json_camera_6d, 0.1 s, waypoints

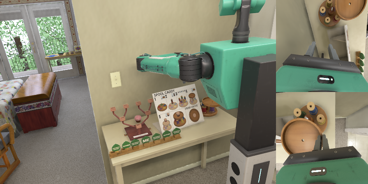R 655 48 1583, -5 75 65, 90 -25 36, 5. L 375 -94 1624, 30 86 42, -6 45 -89, 46. Base. Camera 849, -9 -92 -38
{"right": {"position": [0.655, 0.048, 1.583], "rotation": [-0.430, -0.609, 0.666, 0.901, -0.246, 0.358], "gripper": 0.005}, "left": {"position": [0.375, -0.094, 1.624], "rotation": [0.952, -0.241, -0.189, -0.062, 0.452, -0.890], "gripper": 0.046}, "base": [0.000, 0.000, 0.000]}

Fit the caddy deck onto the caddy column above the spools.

{"right": {"position": [0.655, 0.051, 1.583], "rotation": [-0.437, -0.603, 0.668, 0.898, -0.245, 0.366], "gripper": 0.000}, "left": {"position": [0.284, -0.072, 1.603], "rotation": [0.909, -0.055, -0.414, -0.357, 0.409, -0.839], "gripper": 0.046}, "base": [0.000, 0.000, 0.000]}
